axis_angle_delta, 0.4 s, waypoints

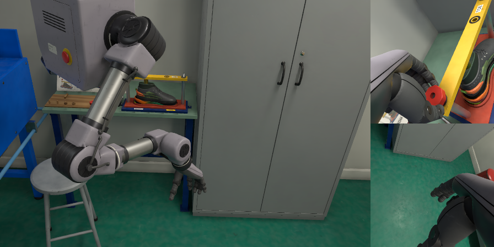R 143 -298 883, -28 -9 -96, 96 6 -29, 96, tips 15 -12 123, 26 105 124, 5 106 125, -16 106 122, -40 102 103. L 511 505 996, 0 1 -100, -99 -11 0, 29, tips 15 -25 124, 22 -69 125, 5 -69 125, -12 -43 56, -28 -40 51. Base. Camera -503 -903 1691, 63 59 -51, 70 -71 4

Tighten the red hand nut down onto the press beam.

right position: 0.0 -0.1 0.0; rotation: -0.98 0.03 0.19 0.1; thumb: 0.0 0.0 0.0; index: 0.0 0.0 0.0
left position: -0.2 0.1 -0.1; rotation: -0.01 0.01 -1.00 51.4; gripper: 1.4; thumb: 0.1 -1.9 -0.5; index: -0.1 1.0 -0.3; middle: 0.0 0.9 -0.3; ring: 0.0 -0.1 0.0; little: 0.0 0.0 0.0
base: 0.0 0.0 0.1
